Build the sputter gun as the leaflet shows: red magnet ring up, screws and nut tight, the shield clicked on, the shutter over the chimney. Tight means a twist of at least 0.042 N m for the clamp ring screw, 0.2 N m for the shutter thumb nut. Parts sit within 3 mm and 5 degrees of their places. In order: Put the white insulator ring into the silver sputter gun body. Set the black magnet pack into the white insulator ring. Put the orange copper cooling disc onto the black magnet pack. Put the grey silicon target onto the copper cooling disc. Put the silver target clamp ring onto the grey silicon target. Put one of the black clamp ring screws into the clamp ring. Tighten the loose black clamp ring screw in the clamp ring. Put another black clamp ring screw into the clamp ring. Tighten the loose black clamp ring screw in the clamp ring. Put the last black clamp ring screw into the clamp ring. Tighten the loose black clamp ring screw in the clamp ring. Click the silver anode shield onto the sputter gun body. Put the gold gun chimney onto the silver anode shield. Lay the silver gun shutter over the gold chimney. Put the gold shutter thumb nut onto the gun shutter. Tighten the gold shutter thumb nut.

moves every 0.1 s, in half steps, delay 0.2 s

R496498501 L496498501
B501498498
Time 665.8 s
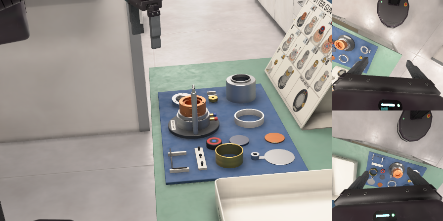C527 R480598527500600500459500591110e409514503 L461586633500600500459500591110e382499660

B503492494
B505485489
B507477483
B510470478
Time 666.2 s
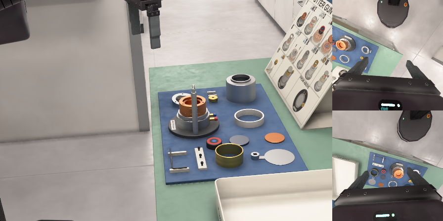C527 R480597525500600500460500592110e409514501 L463586631500600500460500592110e383499658

B512464473
B513459469
B515454465
B516450462
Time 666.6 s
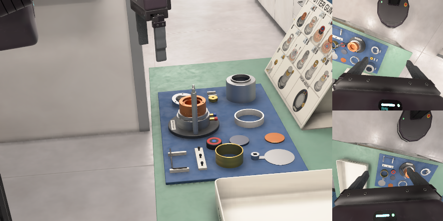C527 R485598504500600500467500594110e412514488 L475586611500600500467500594110e396499646

B516448461
B516446460
B517445459
B517446459
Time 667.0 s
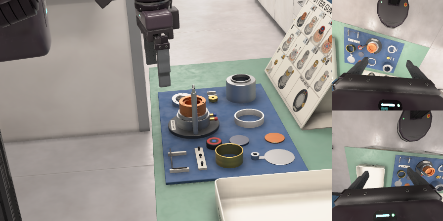C527 R488598471500600500478500598110e413514465 L491586578500600500478500598110e416499624

B516448461
B516451463
B515454465
B513459468
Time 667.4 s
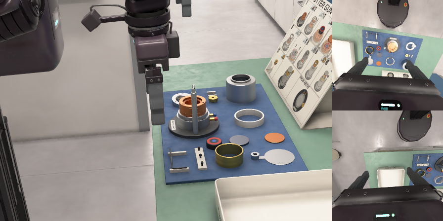C527 R487598436500600500491500600110e412514439 L504586542500600500491500600110e435499596

B511464473
B510470478
B508478483
B505485488
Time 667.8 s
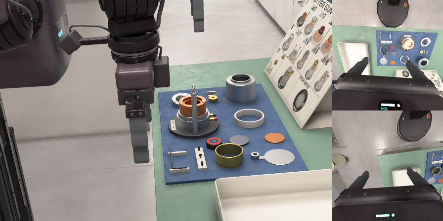C527 R483598410500600500500500600110e408514420 L510586514500600500500500600110e447499574

B503492494
hold
hold
hold
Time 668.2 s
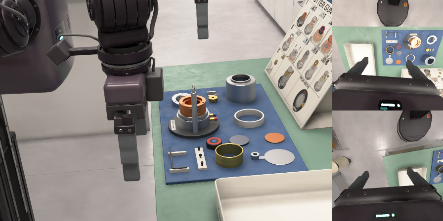C527 R482598402500600500503500600110e407514412 L511586505500600500503500600110e451499565

hold
hold
hold
hold
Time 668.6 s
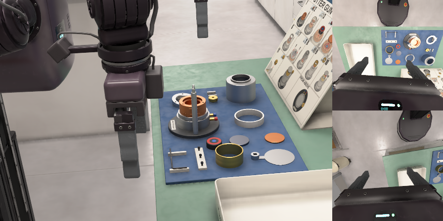C527 R482598403500600500503500600110e407514412 L511586506500600500503500600110e452499565

hold
hold
hold
L502508508500486500481
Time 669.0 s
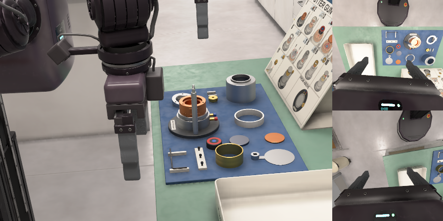C527 R482598403500600500503500600110e407514412 L511586505500600500503500600110e452499564

L508520517500472500500
L516536533500460500500
L523552548500454500500
L529564557500460500500
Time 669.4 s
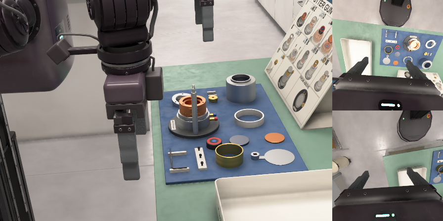C527 R482598402500600500503500600110e407514412 L513589508500600500488500599104e453500565

L532568560500468498500
L533572562500476498500
L532572560500482500500e552536529
L534572560500484500500e557542532
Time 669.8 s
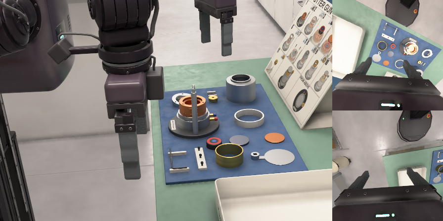C527 R482598403500600500503500600110e407514412 L520604520500600500460500592091e462504571

L535572562500482498500e555548537
L535570562500476498500e558558546
L533570562500468500500e559570552
L533572562500466500500e555578553
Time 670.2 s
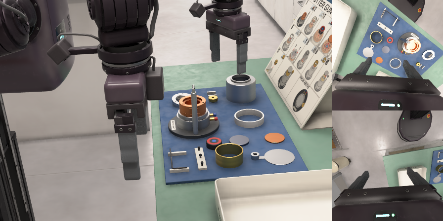C527 R482598402500600500503500600110e407514412 L528621534500600500447500585091e473513579

L533574562500466498500e546582549
L535572562500464498500e536580543
L532570560500466500500e530576534
L528570553502470500500e525576529
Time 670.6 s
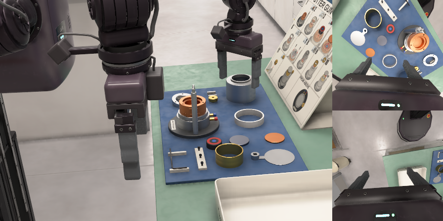C527 R482598403500600500503500600110e407514412 L536638547500600500427500568091e484529592

L523570546502474498500
L516566533500482498500
L511558522500488498500e513550501
L505544513500494498500e510542500
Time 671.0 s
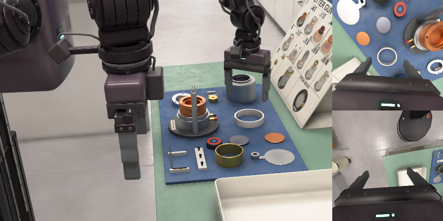C527 R482598403500600500503500600110e407514412 L542654558500600500414500550091e489545599

L501528506500498500500e506532501
L498512502
L497504503
hold
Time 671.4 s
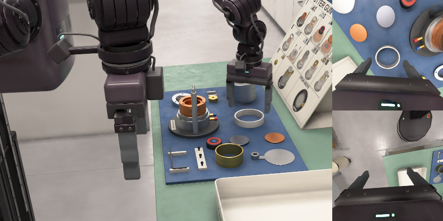C527 R482598403500600500503500600110e407514412 L543662560500600500412500547091e491553600

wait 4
L497496503
hold
hold
hold
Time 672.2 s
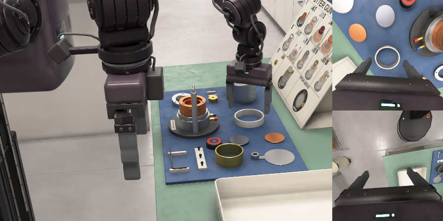C527 R482598403500600500503500600110e407514412 L543663561500600500412500547091e491554600

L498508500
L498516500500498500500
L498518502
L500518502
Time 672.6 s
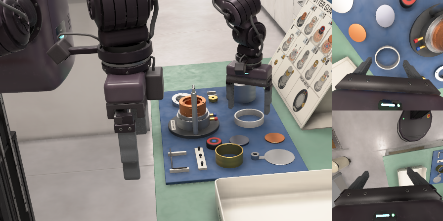C527 R482598403500600500503500600110e407514412 L543664560500600500412500547091e491554600

L498518502
L496514501
L498508502
L498502502
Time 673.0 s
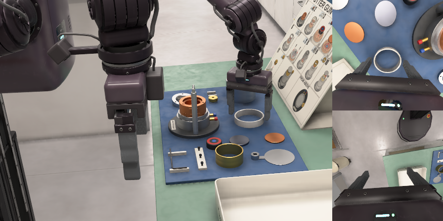C527 R482598403500600500503500600110e407514412 L543668560500600500411500546091e492557599

hold
hold
L498498502500500498460
L498498502500500498460
L497498503498500500460
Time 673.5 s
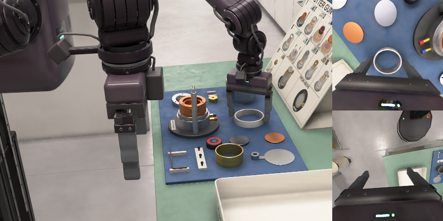C527 R482598403500600500503500600110e407514412 L543669560500600500411500546091e492558598

hold
L498500502500500500500
L498500500500500500460
L498500500500500500490
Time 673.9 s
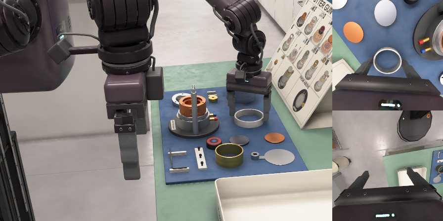C527 R482598403500600500503500600110e407514412 L543669561500600500411500546085e492558599

L498500502500500500490
L498496502500500500490
L498488502
L496474501
L494448501
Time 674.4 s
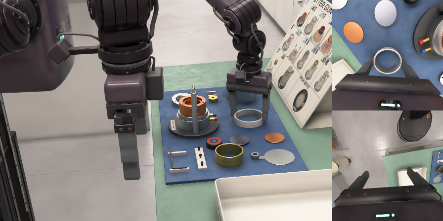C527 R482598403500600500503500600110e407514412 L543668560500600500411500546078e492558599

L492426502
L478418501
L457424500
L434444497
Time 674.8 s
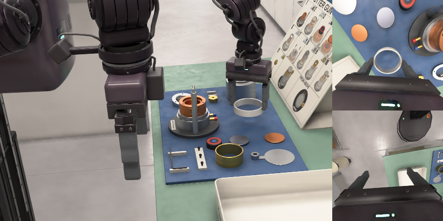C527 R482598403500600500503500600110e407514412 L543658560500600500411501546078e490551601

L414466493
L402482493
L400492494
L406500494e483494524
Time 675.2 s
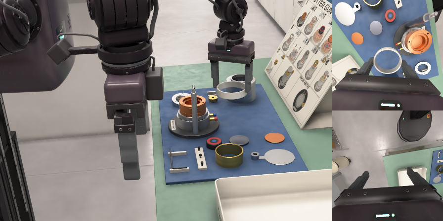C527 R482598403500600500503500600110e407514412 L529645559501600500411501546078e484543610

L419504494
L444510496
L469512497
L487508499
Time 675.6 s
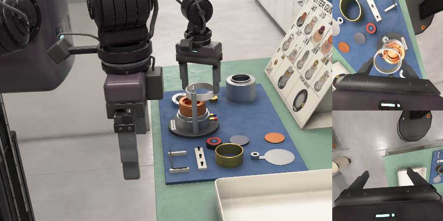C527 R482598403500600500503500600110e407514412 L509645557501600500411501546078e480542617

hold
hold
L497498503
hold
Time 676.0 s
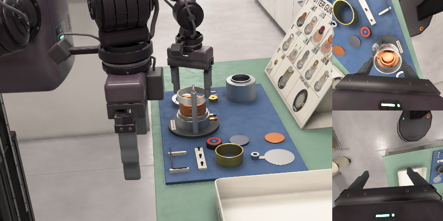C527 R482598403500600500503500600110e407514412 L505647556500600500411500546078e480543617

L499502504
L499506504
L498506502
L498504502
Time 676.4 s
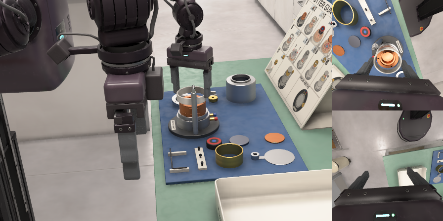C527 R482598403500600500503500600110e407514412 L505647556500600500411500546078e480543617

L498504502
hold
L497502503
L497502503
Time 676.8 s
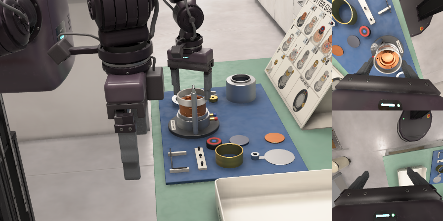C527 R482598403500600500503500600110e407514412 L505648557500600500411500546078e480544617

L498502502
L498502502
hold
hold
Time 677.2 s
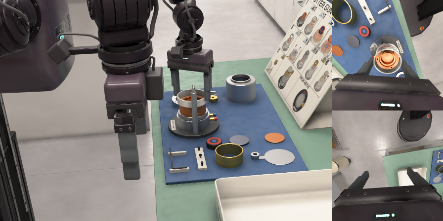C527 R482598403500600500503500600110e407514412 L505649557500600500411500546078e480544617

hold
L496508501
L496518501
L498524502
L498526502
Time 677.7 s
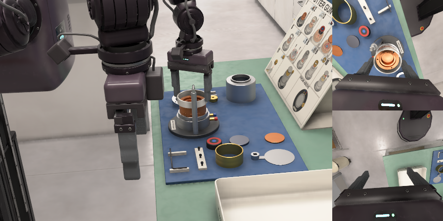C527 R482598403500600500503500600110e407514412 L505650557500600500411500546078e480544617

L498520502
L498512502
L498506502
hold
